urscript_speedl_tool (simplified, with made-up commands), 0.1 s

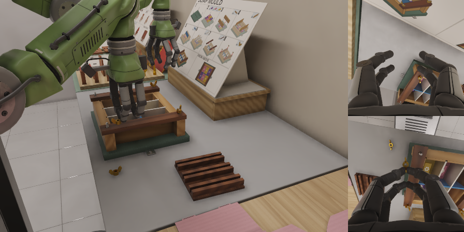R -109 288 579, 1 100 1, -52 0 85, 0, tips 18 -6 146, 18 7 146, -18 5 145, -18 -4 145. L -43 271 963, 0 100 0, 70 0 -71, 54, tips 19 35 146, 18 -35 146, -18 -35 147, -18 35 146. Base. Camera 407, 0 45 89, 100 1 0

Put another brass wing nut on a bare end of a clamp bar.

right: speedl(in_tool([0.049, 0.058, -0.031, 0.00, 0.00, 0.00]), a=5)
right: rq_move(255)
right: set_thumb([0.000, 0.000, 0.000])
right: set_index([0.000, 0.000, 0.000])
right: set_middle([0.000, 0.000, 0.000])
right: set_ring([0.000, 0.000, 0.000])
left: speedl(in_tool([0.000, 0.000, 0.000, 0.00, 0.00, 0.00]), a=5)
left: rq_move(144)
left: set_thumb([0.000, 0.000, 0.000])
left: set_index([0.000, 0.000, 0.000])
left: set_middle([0.000, 0.000, 0.000])
left: set_ring([0.000, 0.000, 0.000])
set_base([0.000, 0.000, 0.00])
